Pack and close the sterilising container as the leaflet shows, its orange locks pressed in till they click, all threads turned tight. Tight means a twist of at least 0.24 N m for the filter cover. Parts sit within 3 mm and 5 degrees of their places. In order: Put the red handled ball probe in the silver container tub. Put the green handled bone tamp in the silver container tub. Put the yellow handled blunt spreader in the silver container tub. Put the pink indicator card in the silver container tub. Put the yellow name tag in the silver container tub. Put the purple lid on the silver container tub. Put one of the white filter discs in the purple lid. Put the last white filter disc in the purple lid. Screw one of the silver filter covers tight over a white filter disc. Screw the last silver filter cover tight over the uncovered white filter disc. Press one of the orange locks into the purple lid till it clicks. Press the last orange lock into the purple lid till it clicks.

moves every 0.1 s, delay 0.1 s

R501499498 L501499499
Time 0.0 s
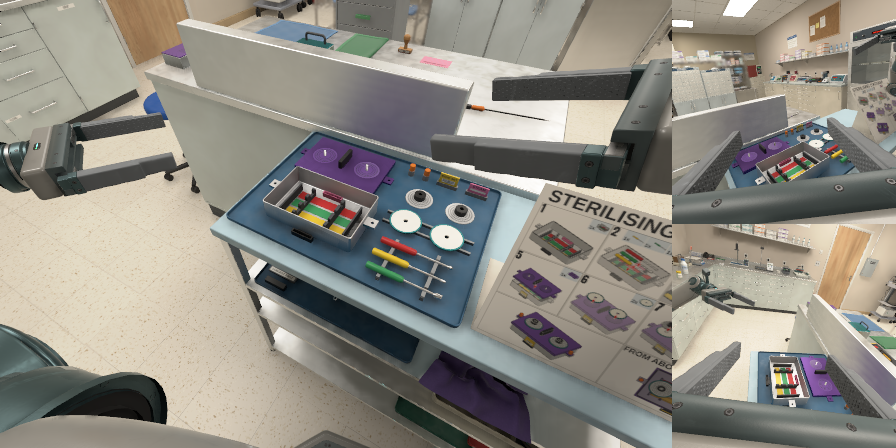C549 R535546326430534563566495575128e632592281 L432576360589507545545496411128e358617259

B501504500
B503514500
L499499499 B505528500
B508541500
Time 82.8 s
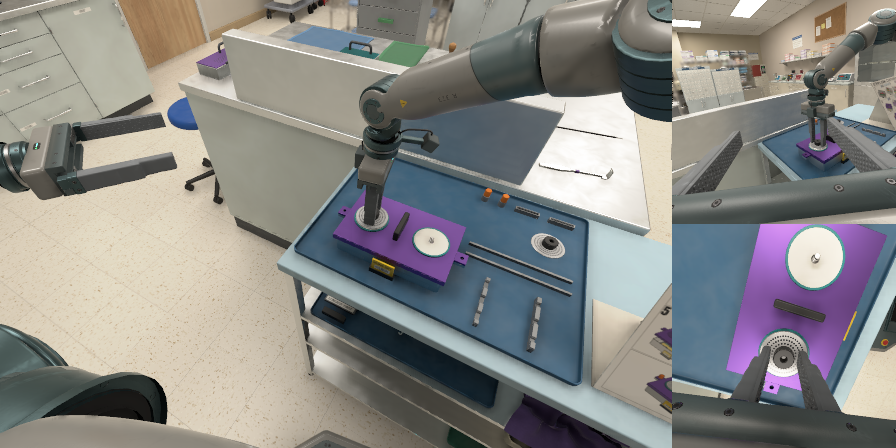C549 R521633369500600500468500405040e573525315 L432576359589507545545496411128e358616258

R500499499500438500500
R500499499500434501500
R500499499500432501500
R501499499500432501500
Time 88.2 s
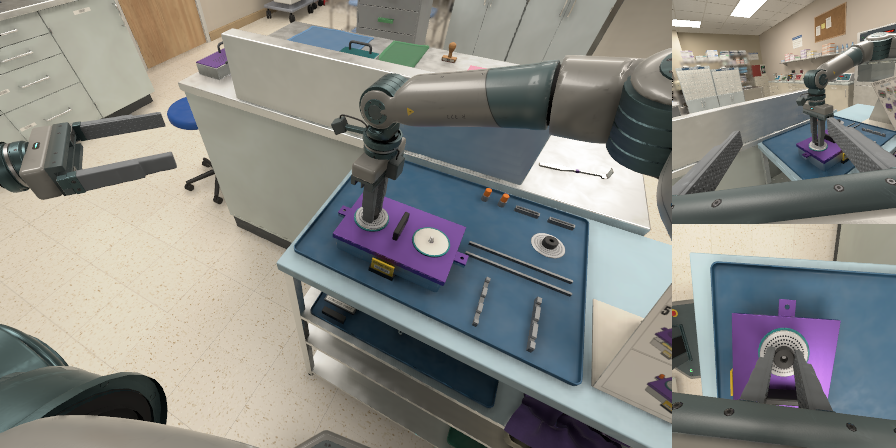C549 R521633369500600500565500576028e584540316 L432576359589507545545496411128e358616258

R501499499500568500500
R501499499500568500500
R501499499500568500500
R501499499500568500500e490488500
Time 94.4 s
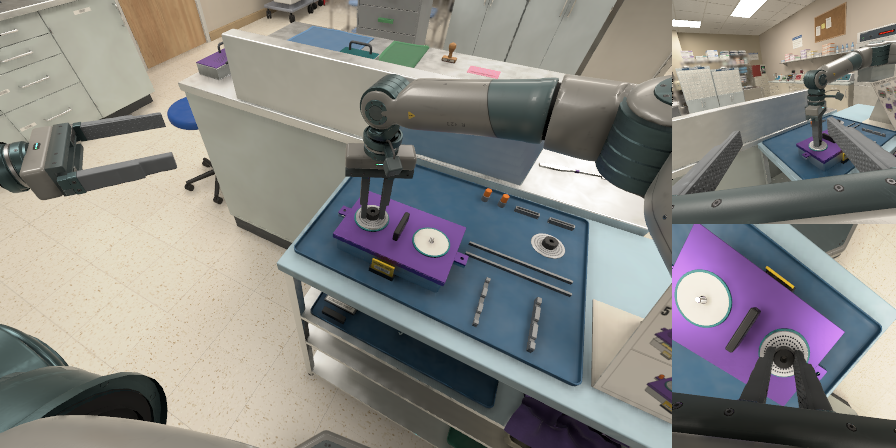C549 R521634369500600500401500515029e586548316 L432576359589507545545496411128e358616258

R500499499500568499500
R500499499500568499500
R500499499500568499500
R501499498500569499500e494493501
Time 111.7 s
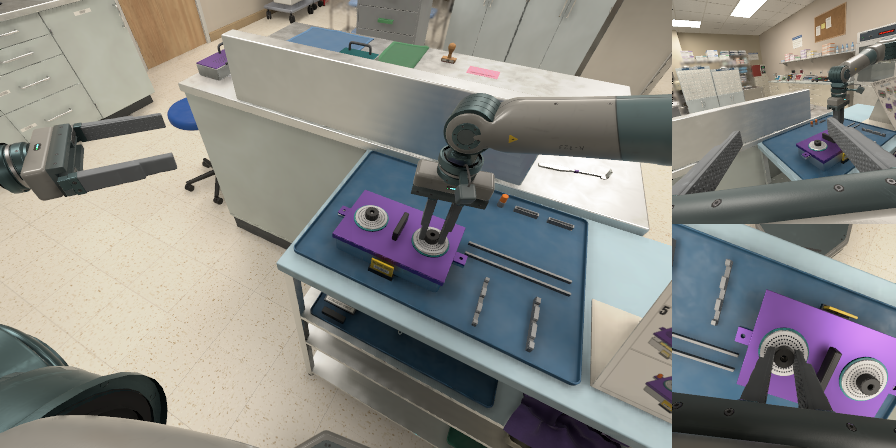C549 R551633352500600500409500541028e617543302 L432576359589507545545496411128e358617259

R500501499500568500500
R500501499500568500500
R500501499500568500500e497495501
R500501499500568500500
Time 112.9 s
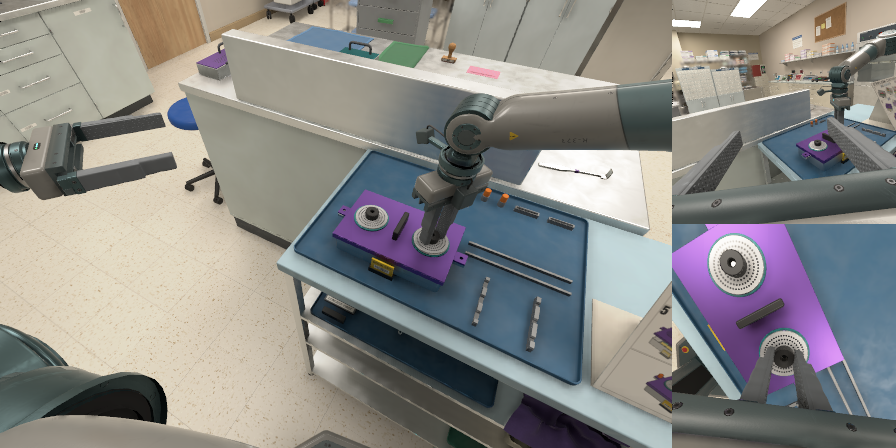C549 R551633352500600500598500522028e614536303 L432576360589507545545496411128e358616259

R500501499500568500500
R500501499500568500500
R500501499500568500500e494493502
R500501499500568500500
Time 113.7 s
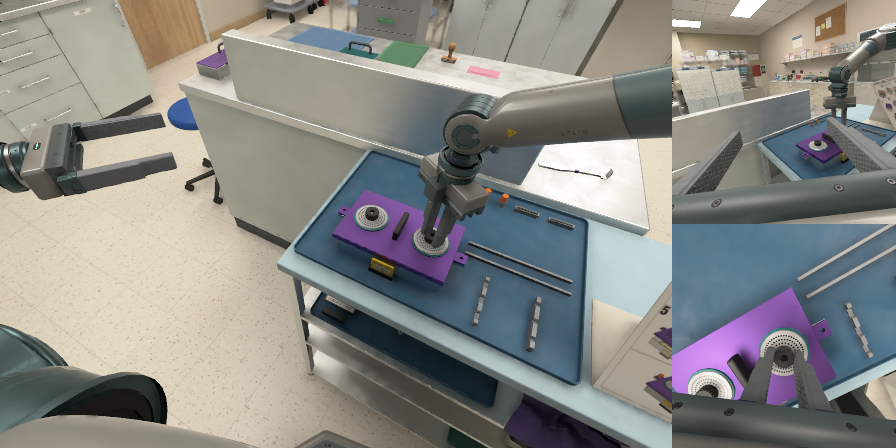C549 R551633352500600500529500404028e611530303 L432576359589507545545496411128e358617259

R501501499500540500512
R501501499500524500500
hold
hold
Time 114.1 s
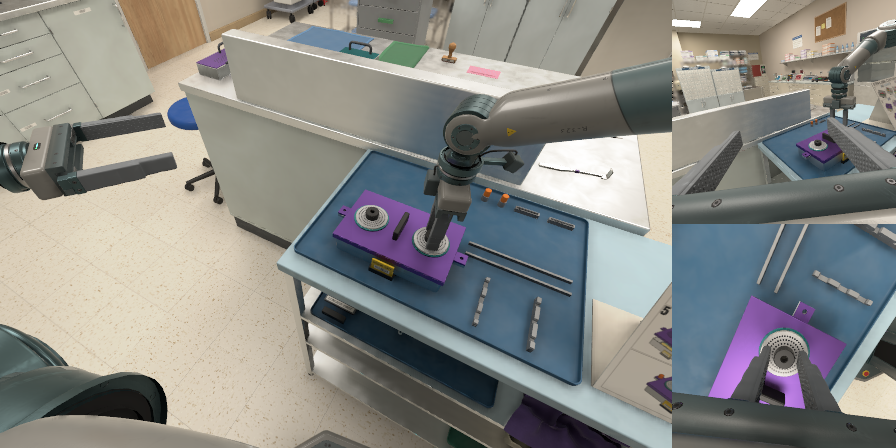C549 R551633352500600500475500403040e610527303 L432576359589507545545495411128e358616258

R500498498500497500500
R500499499500482500500
R500499499500464500500
R501500499500448501500e504509500
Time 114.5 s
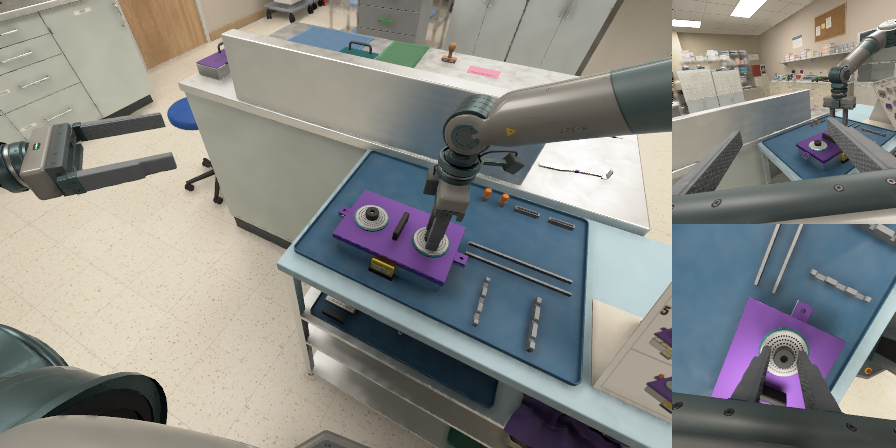C549 R551633352500600500479500402040e610528303 L432576359589507545545496411128e358616258

R501499498500439501500
R501499499500435501500
R500499499501433500500
R500499499501432500500
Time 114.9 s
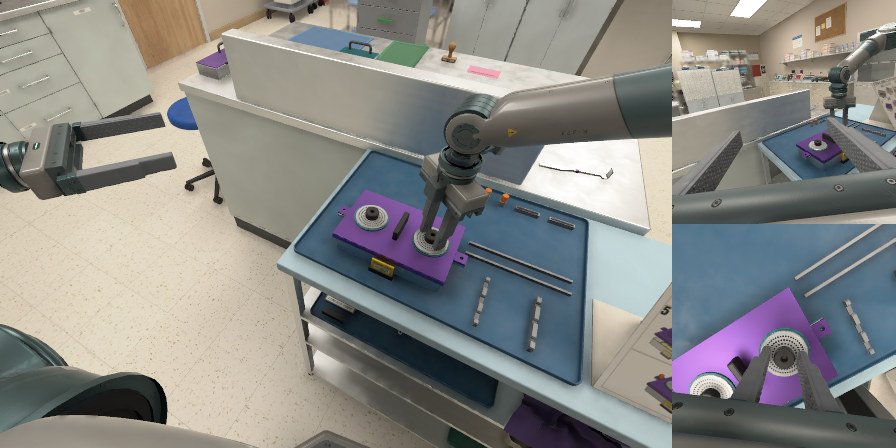C549 R551633352500600500552500415040e612532303 L432576359589507545545496411128e358616258

R500499498501432500500
R501499498500433500500e503508500
R501499498500433500500
R501499499500433500500
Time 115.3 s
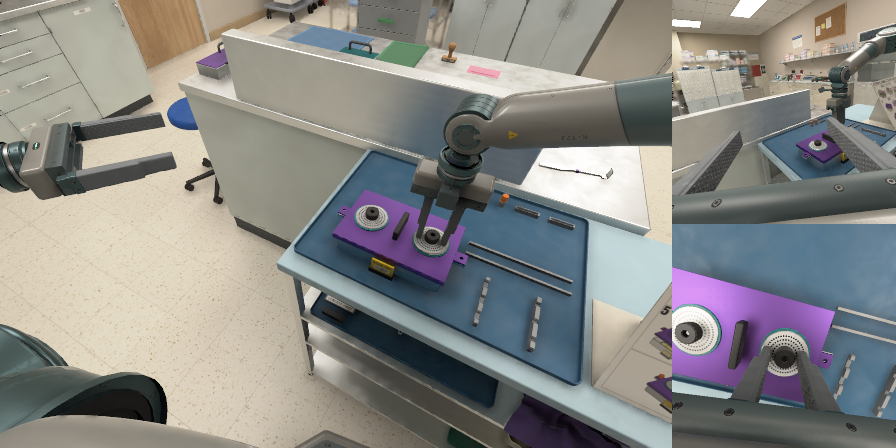C549 R551633352500600500595500469040e614534303 L432576359589507545545496411128e358616258

R500499499500432500500
R501499499500432500500
R501499499500432501500e501508501
R501499499500433500500
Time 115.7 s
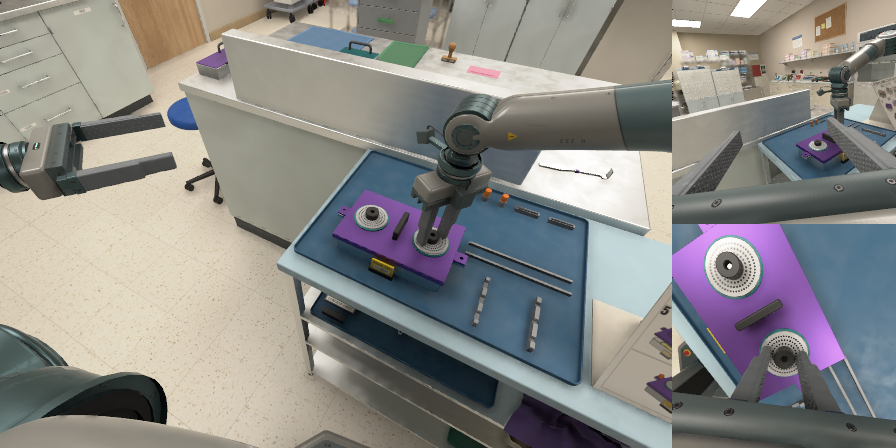C549 R551633352500600500588500547040e615537303 L432576359589507545545496411128e358616258

R501499499500433500500
R500499499500433500500
R500499499500432501500e500507501
R501500498500432500500
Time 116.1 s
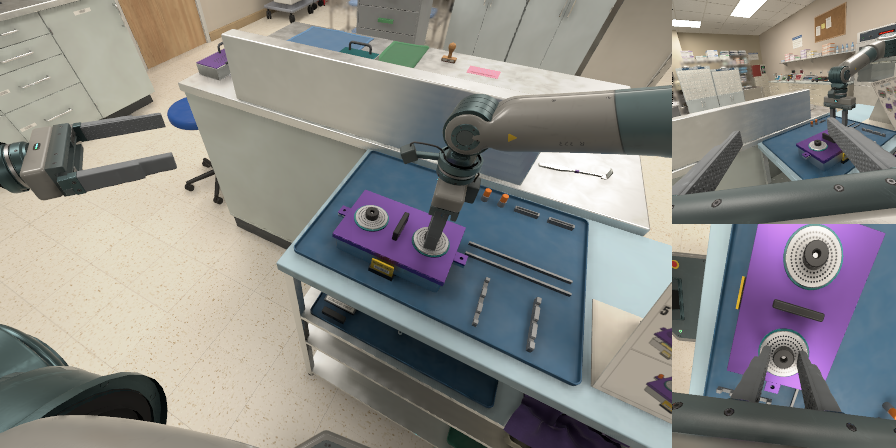C549 R551633352500600500528500596040e616540303 L432576359589507545545496411128e358617258

R501500498500432500500
R501499498500432500500
R500499499500433500500
R500499499500433500500e501504500
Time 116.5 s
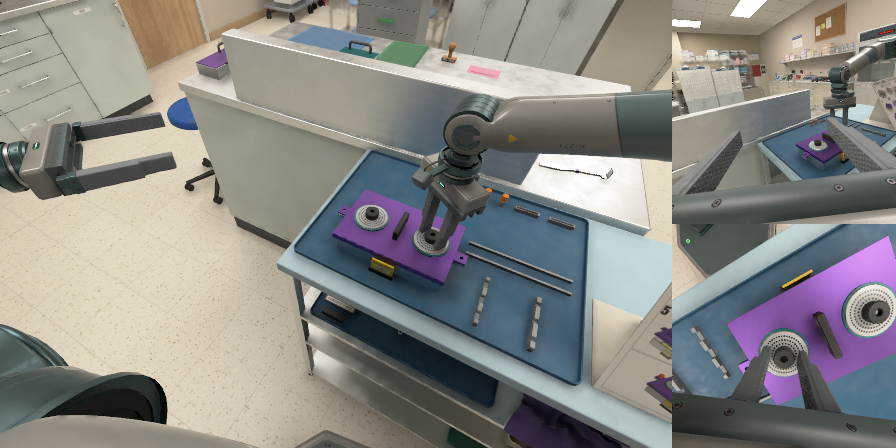C549 R551633352500600500450500587040e616542302 L432576359589507545545496411128e358616258

R500499499500433500500
R501499499500432500500
R501499499500432500500
R501499499500432500500e499504501
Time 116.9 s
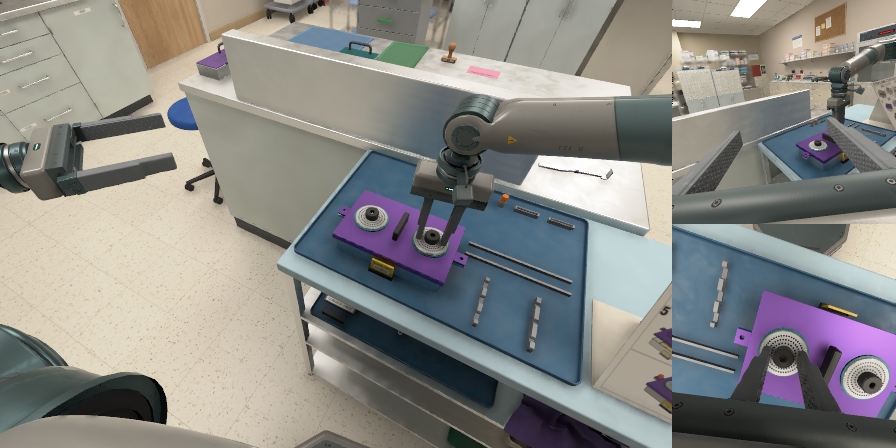C549 R551633352500600500403500525040e617543302 L432576359589507545545496411128e358617258

R501499499500435500500
R501499498500446500500
R500499498500460500500
R500499498500477500500
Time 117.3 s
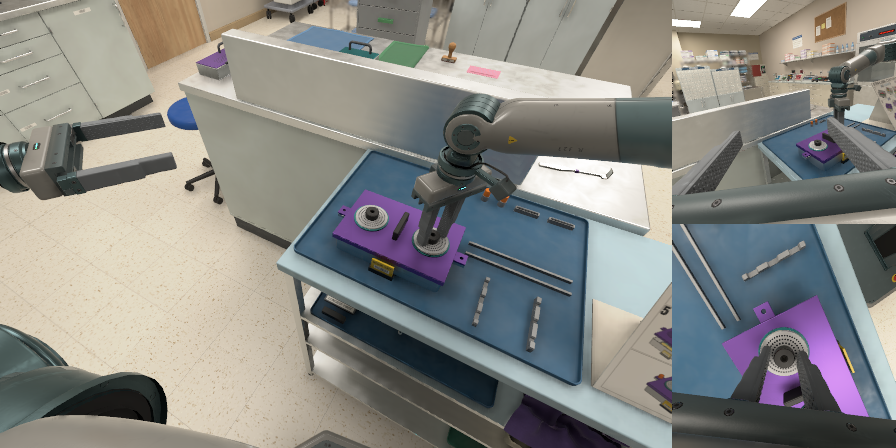C549 R551633352500600500413500452040e617545302 L432576359589507545545495411128e358616258

hold
hold
R501499499500500500460
hold
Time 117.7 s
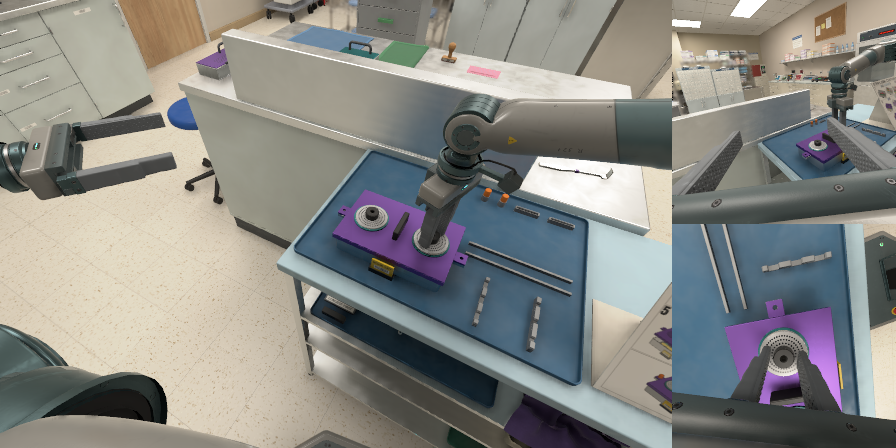C549 R551633352500600500424500435040e617545302 L432576359589507545545496411128e358616258

hold
hold
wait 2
R501499499500518500500
R501499499500536500500
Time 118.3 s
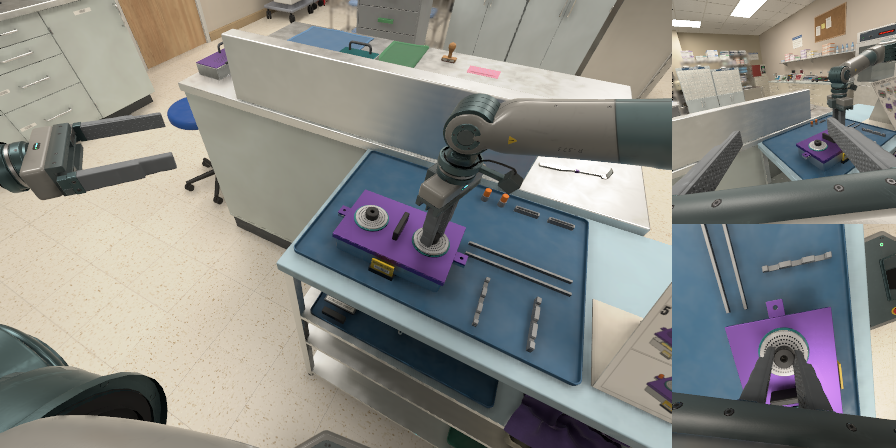C549 R551633352500600500424500435029e617545302 L432576359589507545545496411128e358616258

R501499499500554500500e498496501
R501499499500562500500
R500499499500566500500
R500499499500567500500
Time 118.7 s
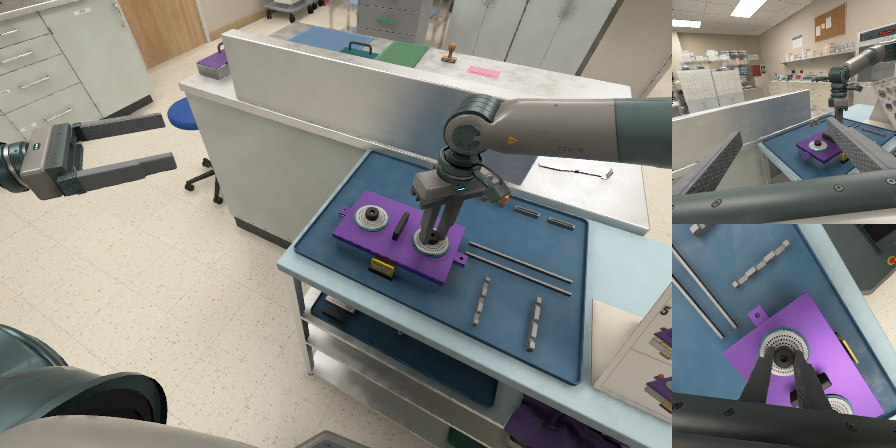C549 R551633352500600500402500482029e617544302 L432576359589507545545496411128e358617258

R500499499500567500500e497494501
R500499499500567500500
R500499499500567500500
R500500499500568500500
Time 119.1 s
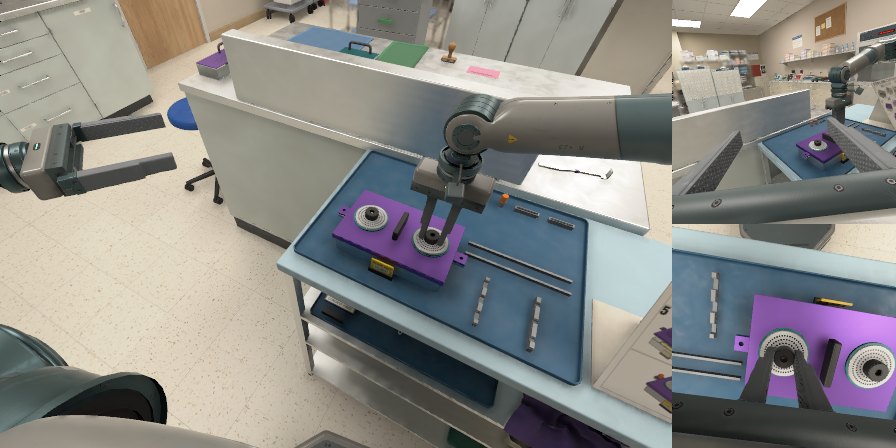C549 R551633352500600500418500557029e616542302 L432576359589507545545496411128e358616259

R500500499500568499500
R500500499500568499500e496495502
R500500499500567500500
R500500499500567500500
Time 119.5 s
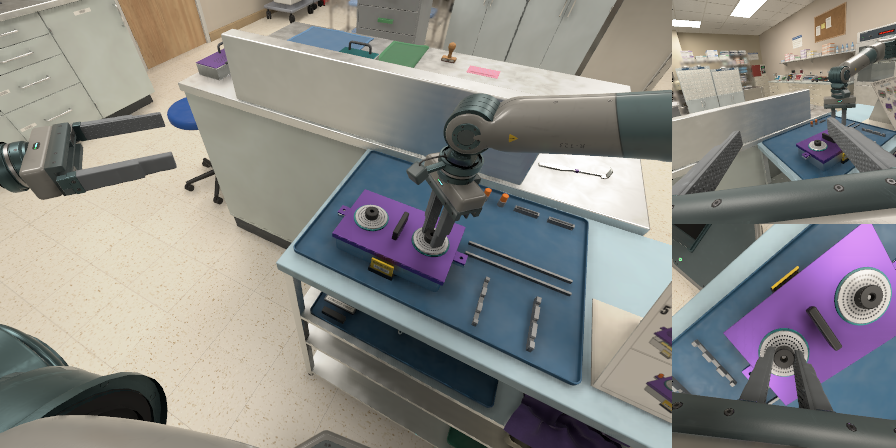C549 R551633352500600500484500599029e616541303 L432576359589507545545496411128e358616259

R500500499500567500500e495493502
R500500499500568500500
R500500499500568500500
R500500499500568500500
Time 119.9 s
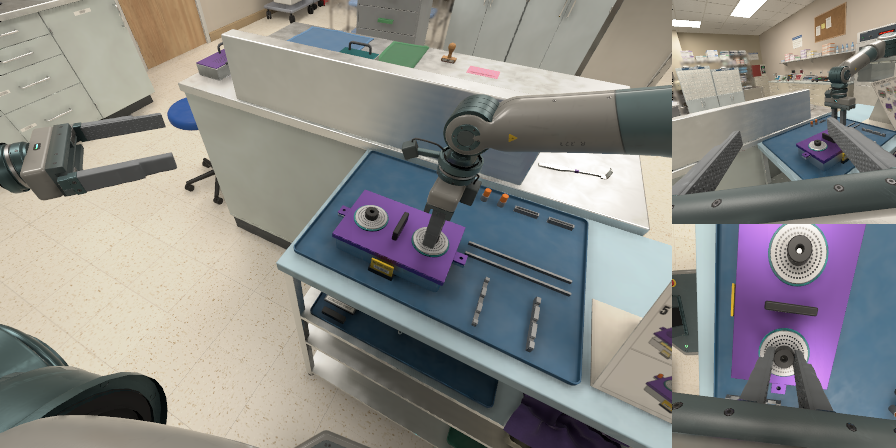C549 R551633352500600500560500580029e615539303 L432576359589507545545496411128e358617259

R500500499500567500500e495493502
R500500499500567500500
R500500499500567500500
R500500499500568500500
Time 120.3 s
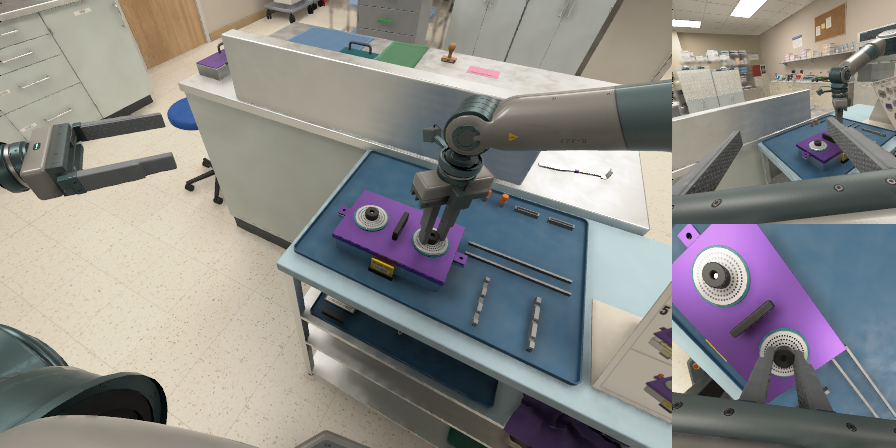C549 R551633352500600500600500503029e614536303 L432576359589507545545496411128e358617259

R500500499500568500500e494493502
R500500499500568500500
R500500499500568500500
R501500499500567500500e493491502
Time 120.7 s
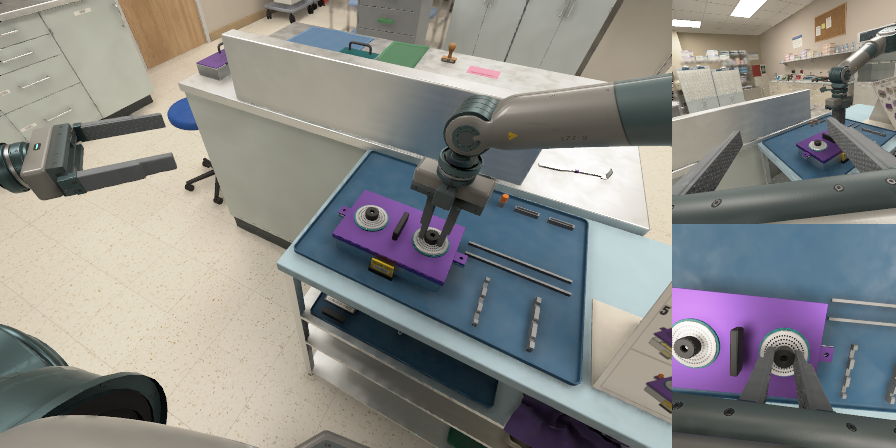C549 R551633352500600500578500438029e613533303 L432576359589507545545496411128e358617259

R501500499500567500500
R501500499500565500500
R501500499500555500500
R501500499500540500511
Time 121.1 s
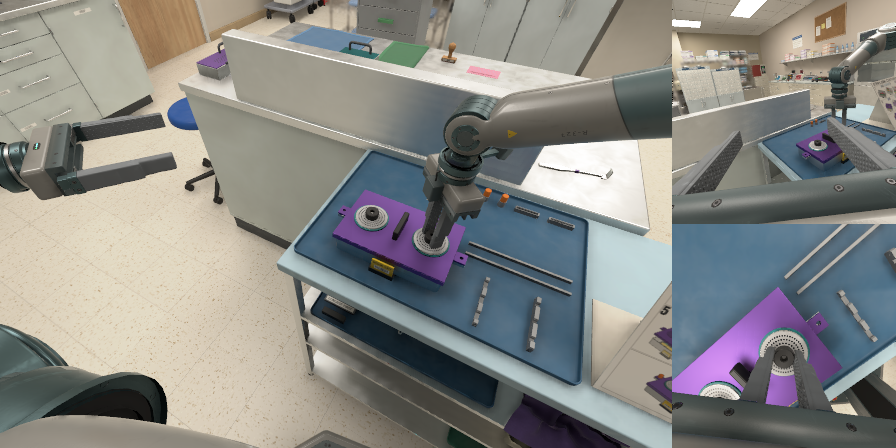C549 R551633352500600500511500401029e611530303 L432576359589507545545496411128e358616259

R501500499500523500500
hold
hold
R500499498500498500500e497498501
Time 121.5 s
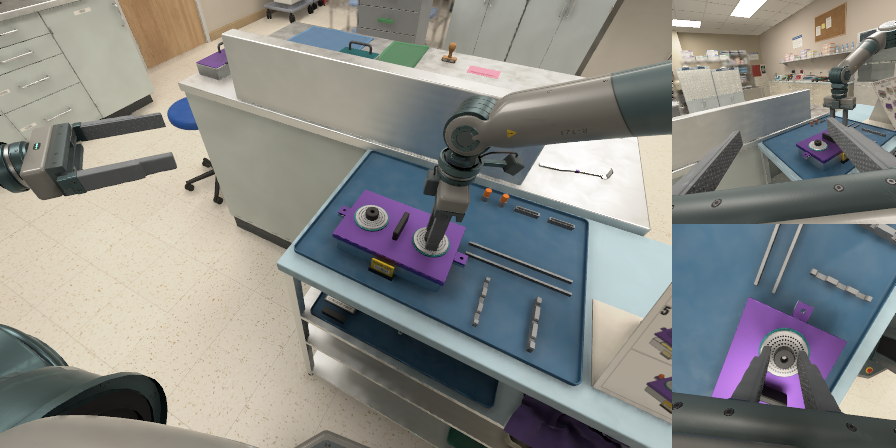C549 R551634352500600500474500403040e610528303 L432576359589507545545495411128e358616258

R500499498500482500500
R500499499500464500500
R501499499500448500500
R501499499500439500500
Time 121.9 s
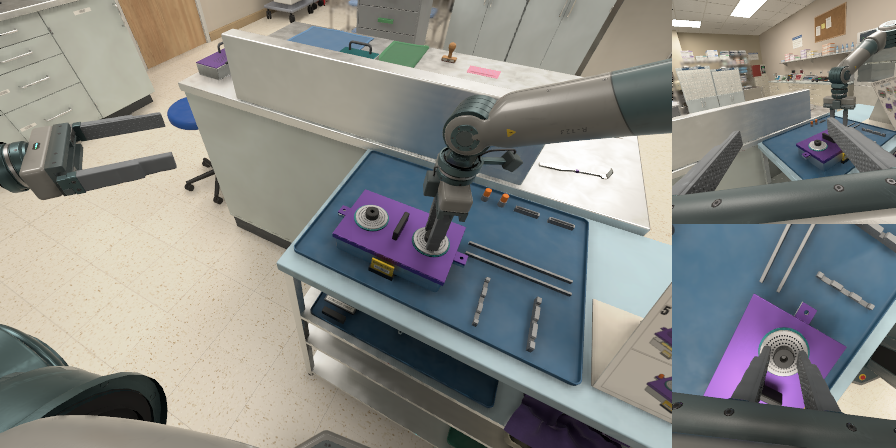C549 R551633352500600500491500400040e610528303 L432576359589507545545496411128e358616258

R501499499500435500500
R501499499500433501500e505512500
R501499499500432501500
R500499498500432501500
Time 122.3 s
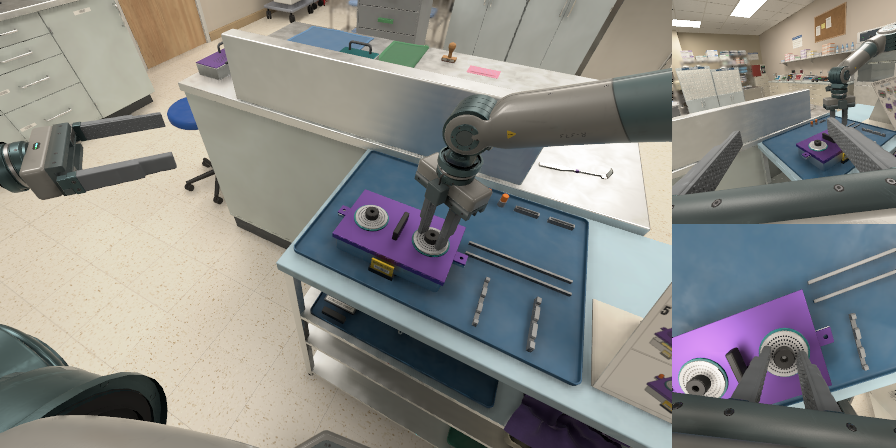C549 R551633352500600500561500421040e612533303 L432576359589507545545496411128e358616258

R500499498500432500500
R500500498501433500500e501508501
R501499499501433500500
R501499499500433500500
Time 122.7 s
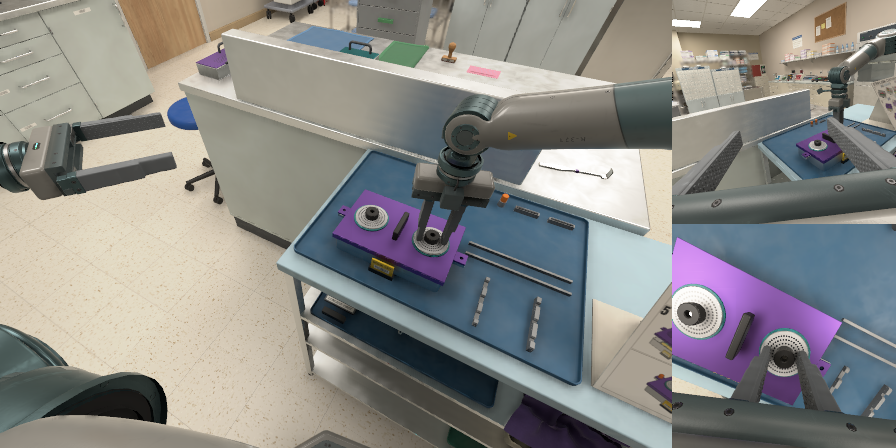C549 R551633352500600500599500489040e614536303 L432576359589507545545496411128e358616258

R501499499500432500500
R501499499500432501500e501508501
R501499499500432501500
R501499498500433500500
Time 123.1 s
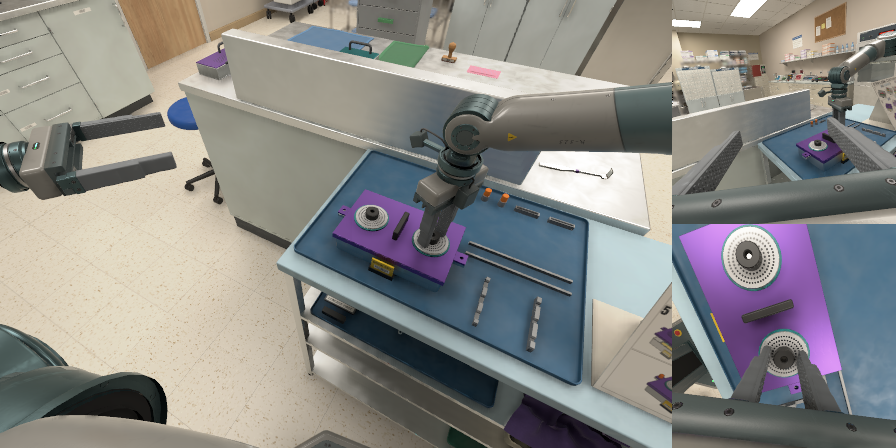C549 R551633352500600500570500571040e615539302 L432576359589507545545496411128e358616258

R500499498500433500500
R500499498500433500500
R500499499500432500500e500507501
R501499499500432500500
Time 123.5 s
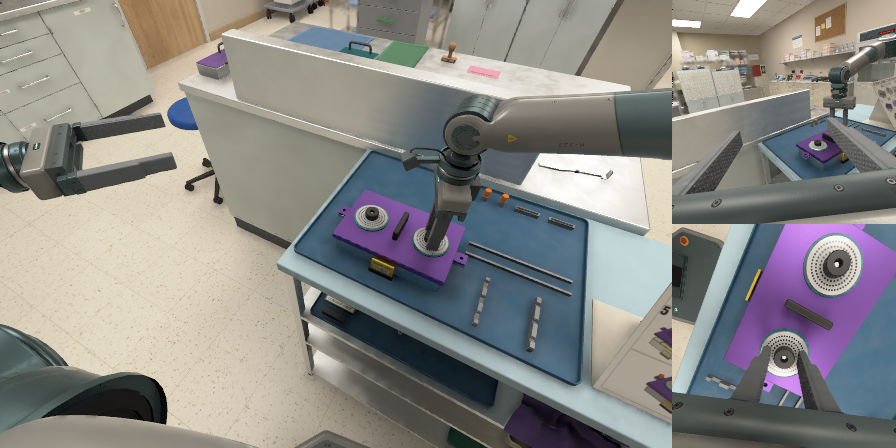C549 R551633352500600500509500600040e616541303 L432576359589507545545496411128e358617258

R500499499500432500500
R501499499500433500500e499503501
R501500499500433500500
R501499499500433500500
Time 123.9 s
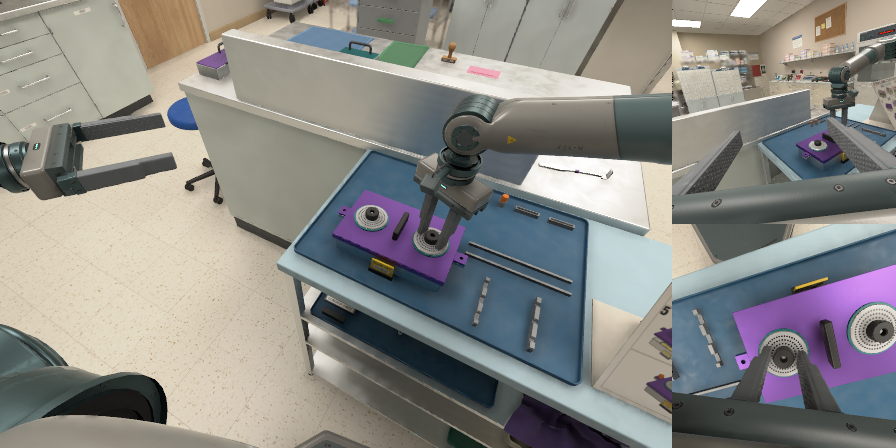C549 R551633352500600500434500575040e616543302 L432576359589507545545496411128e358617258

R500499498500432500500
R500499498500432500500
R500499499500432500500e499503501
R501499499500435500500
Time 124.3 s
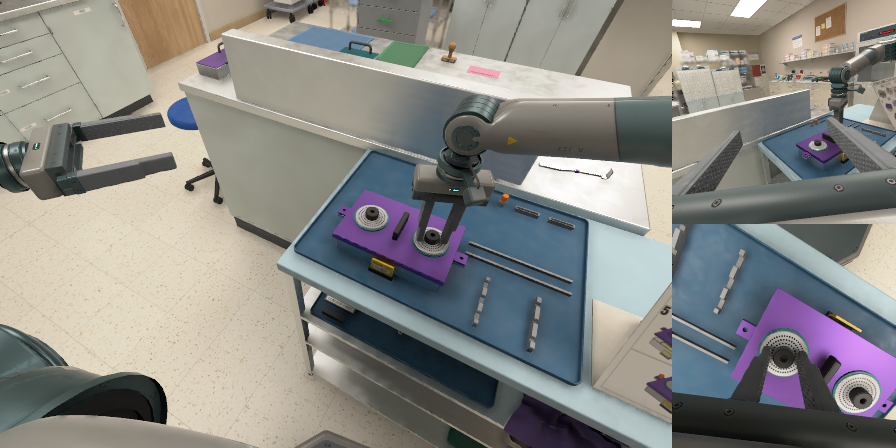C549 R551633352500600500400500495040e617544302 L432576359589507545545496411128e358616258

R501499499500446500500
R501499499500460500500
R501499499500477500500
hold
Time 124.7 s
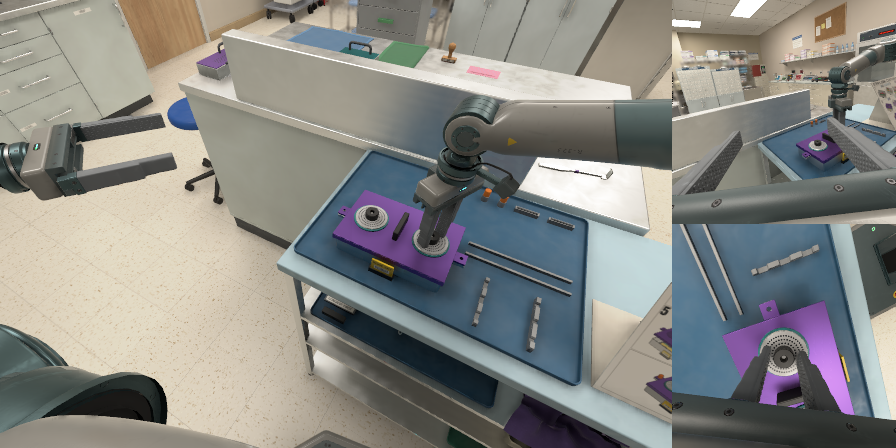C549 R551634352500600500419500442040e617545302 L432576359589507545545496411128e358617258

hold
R500499498500500500460
hold
hold
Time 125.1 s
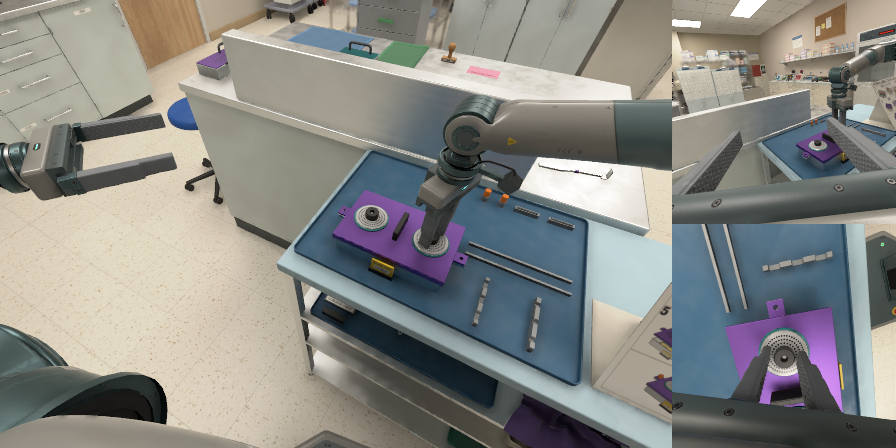C549 R551633352500600500424500435034e617545302 L432576359589507545545496411128e358617258

hold
hold
hold
R501499499500518500500
R501499499500536500500
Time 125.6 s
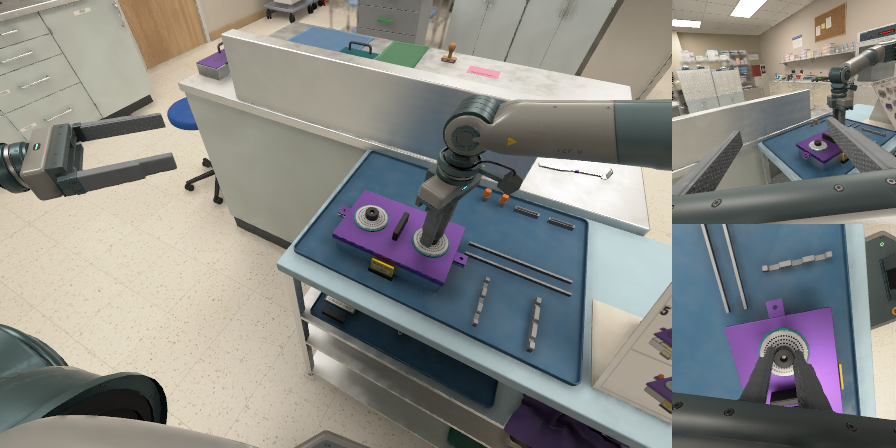C549 R551633352500600500424500435028e617545302 L432576359589507545545496411128e358617258

R501499499500554500500e498497501
R501499499500562500500
R500500499500566500500
R500500499500567500500
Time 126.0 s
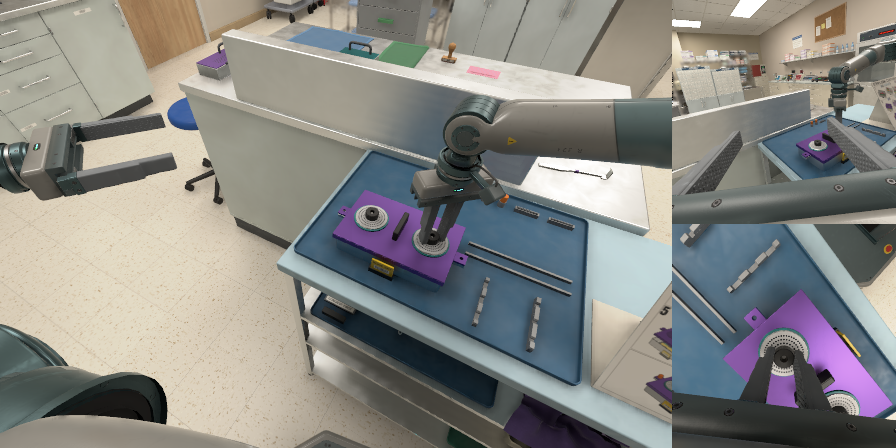C549 R551634352500600500400500501028e617544302 L432576359589507545545496411128e358617258

R500500499500567500500e496495502
R500500499500567500500
R500500499500567500500
R500500499500568500500
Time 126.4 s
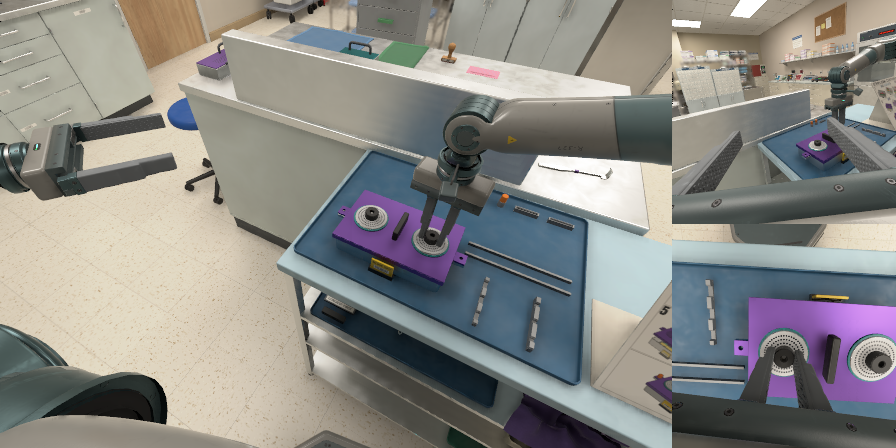C549 R551634352500600500424500565028e616543303 L432576359589507545545496411128e358617259

R500500499500568500500
R500500499500568500500e497494501
R500500499500567500500
R500500499500567500500
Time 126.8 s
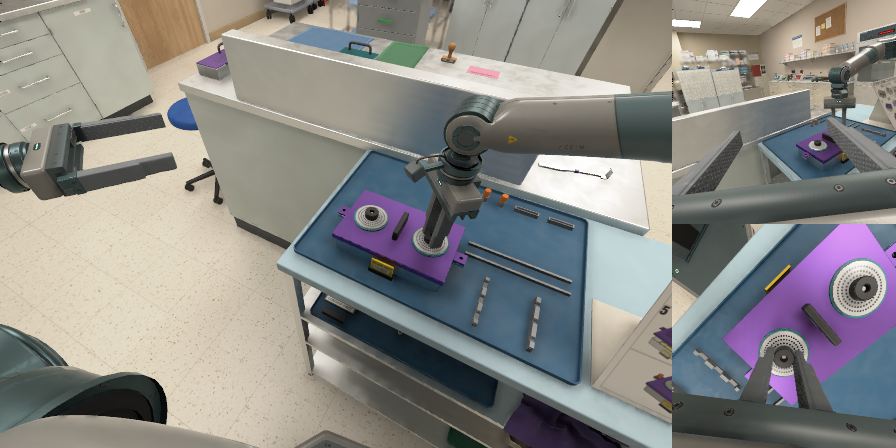C549 R551633352500600500494500600028e616542303 L432576359589507545545496411128e358617259

R500500499500567500500
R500500499500568500500e495493502
R500500499500568500500
R500500499500568500500
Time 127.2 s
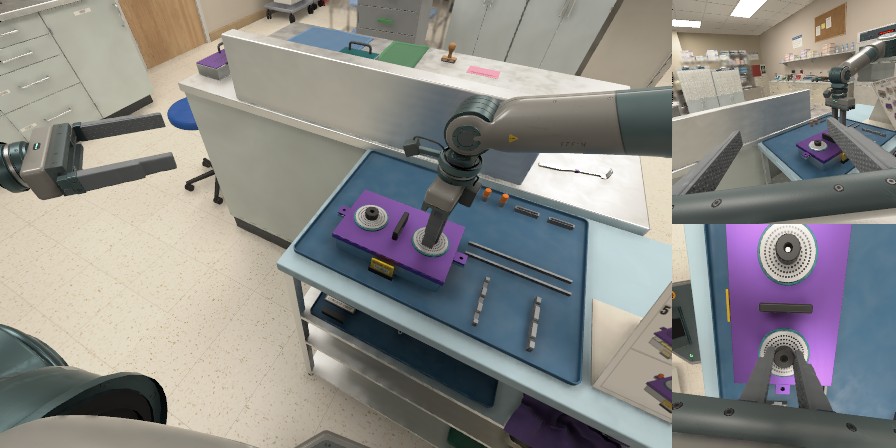C549 R551633352500600500574500567028e615538303 L432576359589507545545496411128e358616259

R500500499500567500500
R500500499499567500500
R500500499500567500500e495494502
R500500499500568500500
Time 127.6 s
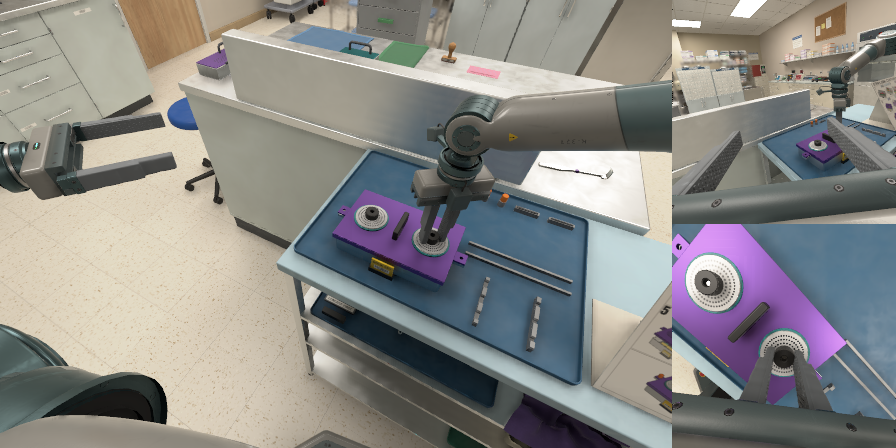C549 R551633352500600500600500503028e615537303 L432576359589507545545496411128e358616259

R500500499500568500500
R500500499500568500500e494492502
R501500499500567500500
R501500499500567500500
